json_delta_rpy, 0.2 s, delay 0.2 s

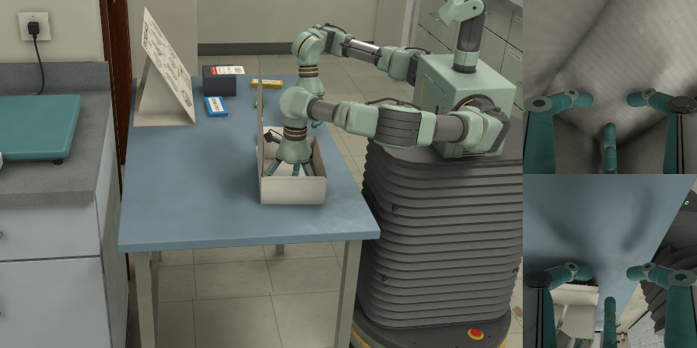R 410 -148 30, -4 31 -95, -90 40 17, 52, tips 0 -34 135, 29 17 135, -29 17 135. L 529 171 5, 1 0 -100, -39 -92 0, 52, tips 0 34 135, 29 -17 135, -29 -17 135. Base. Camera 852 1620 867, -14 -86 -49, -99 15 3

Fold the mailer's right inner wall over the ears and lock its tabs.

{"right": {"position": {"x": 1.7, "y": 16.9, "z": -0.6}, "grip": 0.37}, "left": {"grip": 0.37}}
